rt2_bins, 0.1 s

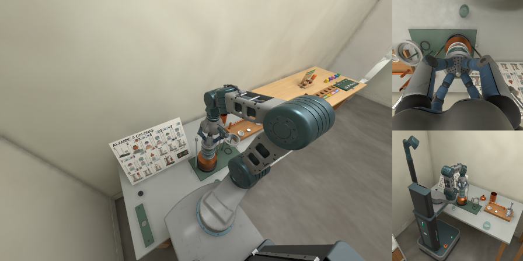R 341 -163 279, 0 0 -100, 71 71 0, 30, tips 0 -24 158, 25 0 158, 0 24 157, -25 0 157. Base. Camera 7 123 837, 57 -34 -75, -51 -86 0

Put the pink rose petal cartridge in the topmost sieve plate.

0 128 128 138 128 128 128 201 128 125 128 131 128 128 128 131 128 125 128 129 128 128 128
